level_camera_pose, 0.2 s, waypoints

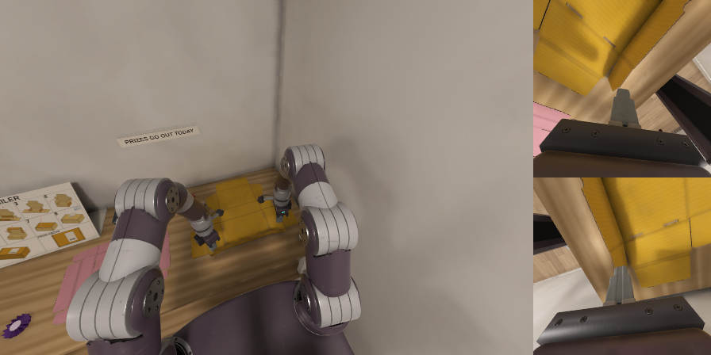R 60 740 455, -2 99 -12, -17 11 98, 0. L -229 744 324, 5 99 -11, 76 -11 -64, 0. Base. Camera 859, 0 71 71, 100 0 0
R515685364498599488483511598000 L443686331505599489576489436000 B500500500

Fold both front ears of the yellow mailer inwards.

R519686361504599489514510598000 L443686331504599489578490438000
